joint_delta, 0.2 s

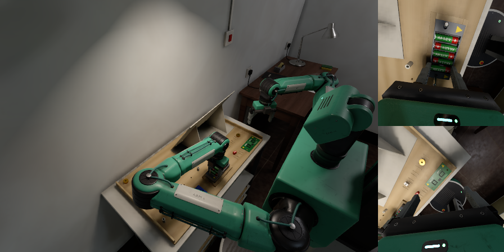R joints 125 79 -107 139 -72 96 -76, 355 -330 196, 1 0 -100, -69 -73 -1, 110. L joints 95 22 -100 122 89 -81 6, 413 20 64, 1 0 -100, -100 5 -1, 48. Torso joints 524. Camera 137 567 882, 47 -59 -65, -79 -62 -1

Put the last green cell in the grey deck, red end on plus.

L500500500500501499500515
